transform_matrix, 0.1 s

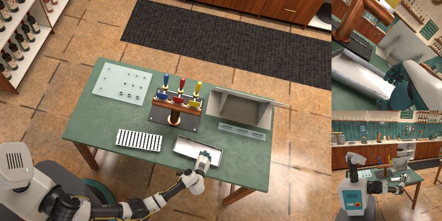R 625 -551 41, 45 10 -89, 87 14 46, 43, tips 15 18 124, 21 75 125, 4 76 125, -12 77 122, -27 81 109. Base. Camera 82 -545 1552, 41 19 -89, 52 -85 6
matrix: -0.169 0.875 0.454 0.625 0.985 0.138 0.100 -0.551 0.025 0.464 -0.885 0.041; gripper: 0.043; thumb: 0.015 0.018 0.124; index: 0.021 0.075 0.125; middle: 0.004 0.076 0.125; ring: -0.012 0.077 0.122; little: -0.027 0.081 0.109
base: 0.000 0.000 0.000

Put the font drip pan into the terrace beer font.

matrix: -0.169 0.873 0.457 0.626 0.985 0.140 0.097 -0.550 0.020 0.466 -0.884 0.038; gripper: 0.028; thumb: 0.015 0.027 0.124; index: 0.021 0.070 0.125; middle: 0.004 0.065 0.125; ring: -0.012 0.066 0.122; little: -0.027 0.070 0.109
